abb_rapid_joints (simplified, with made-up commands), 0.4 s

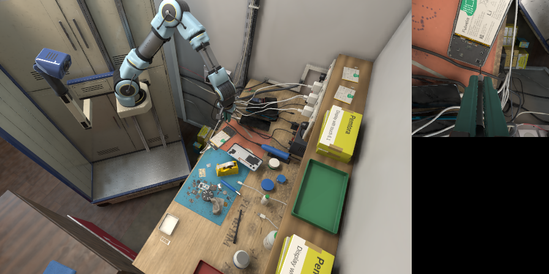R joints 0 39 -44 111 -127 -50 62, 608 -365 76, 14 14 -98, -67 74 1, 7. Torso joints 589. Camera 317 -1052 970, 14 56 -82, 96 -28 -3
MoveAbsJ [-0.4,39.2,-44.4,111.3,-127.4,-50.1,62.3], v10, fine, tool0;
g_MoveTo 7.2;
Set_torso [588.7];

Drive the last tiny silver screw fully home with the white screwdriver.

MoveAbsJ [6.1,41.2,-36.5,102.2,-141.0,-57.8,27.3], v100, fine, tool0;
g_MoveTo 0.0;
